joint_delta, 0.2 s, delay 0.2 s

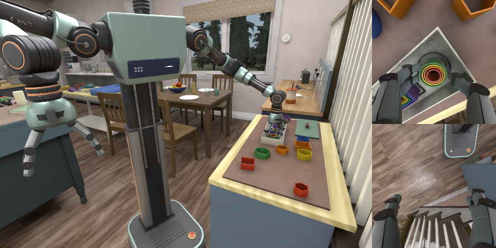R joints -19 111 130 -86 62 133, 363 -368 309, 0 0 -100, 0 100 0, 126, tips 0 -75 146, 12 74 147, -12 74 147. L joints -20 61 72 68 -62 56, 299 631 43, 0 1 -100, -27 -96 -1, 44, tips 0 31 145, 12 -31 147, -12 -31 147. Torso joints 842. Base. Camera 849 -337 534, -78 51 -36, 56 83 -5

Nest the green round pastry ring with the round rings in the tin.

R499502500501498500500i500500500m500500500 L504495495496500496503t500502500i500498500m500498500 B500500500
